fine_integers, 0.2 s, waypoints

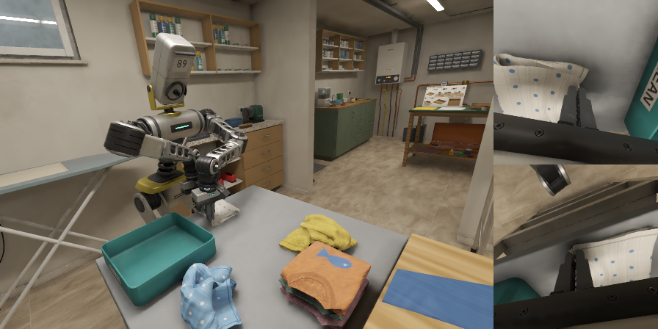R 285 -116 24, 13 -6 -99, 32 95 -2, 4. L 371 -148 23, -13 3 -99, -35 -94 1, 2. Base. Camera 926 -660 460, -56 77 -31, 82 56 -7
28532,-11563,2371,4871,29669,-568,394,37112,-14809,2325,-30734,5564,2096,212,0,0,0

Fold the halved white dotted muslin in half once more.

28704,-11460,3171,4884,29683,-561,603,37283,-14704,3124,-30741,5557,2084,0,0,-6,2
